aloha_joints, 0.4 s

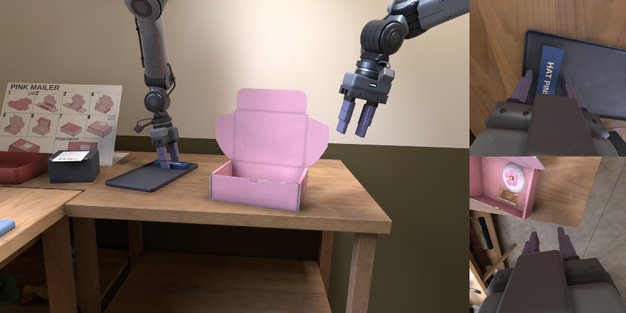R joints 16 53 -64 120 -59 -43 101, 229 -170 1002, 1 21 -98, 46 -87 -18, 40. L joints 41 24 -89 17 -44 17 -11, 431 390 819, -1 -21 -98, -100 8 0, 58. Torso joints 706. Base. Camera -635 -127 1130, 94 26 -24, 27 -96 2
[0.724, 0.425, -1.553, 0.290, -0.770, 0.295, -0.191, 0.62, 0.285, 0.919, -1.117, 2.093, -1.029, -0.754, 1.763, 0.42, 0.706, 0.000, 0.000, 0.000]

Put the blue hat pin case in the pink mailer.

[0.724, 0.425, -1.553, 0.290, -0.770, 0.295, -0.191, 0.32, 0.285, 0.919, -1.117, 2.093, -1.029, -0.754, 1.763, 0.42, 0.706, 0.000, 0.000, 0.000]
